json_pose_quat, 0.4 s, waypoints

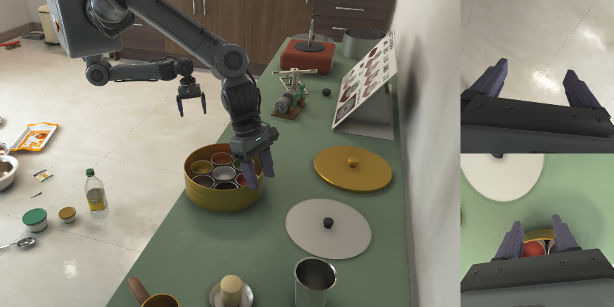R 196 -808 780, 13 -29 -95, -96 -28 -5, 49. L 386 3 536, 5 -16 -99, -89 44 -12, 94. Base. Camera -236 -1408 1352, 41 72 -56, 87 -50 0
{"right": {"position": [0.196, -0.808, 0.780], "rotation": [0.077, 0.788, -0.594, 0.141], "gripper": 0.049}, "left": {"position": [0.386, 0.003, 0.536], "rotation": [0.020, 0.521, -0.849, 0.080], "gripper": 0.094}, "base": [0.000, 0.000, 0.000]}

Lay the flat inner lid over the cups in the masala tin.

{"right": {"position": [0.273, -0.896, 0.773], "rotation": [0.181, 0.792, -0.486, 0.323]}}
